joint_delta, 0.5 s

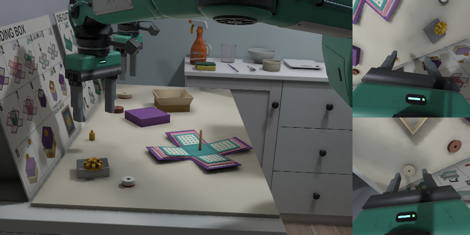R joints 89 35 -90 78 -91 88 -123, 700 -225 926, 1 0 -100, 23 97 0, 60. L joints 102 39 -108 87 99 -80 15, 664 242 945, 0 0 -100, 50 87 0, 77. Torso joints 596. Camera 398 1105 1213, 10 -95 -30, -99 -12 4

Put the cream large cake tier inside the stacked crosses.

R490500497470491486480500
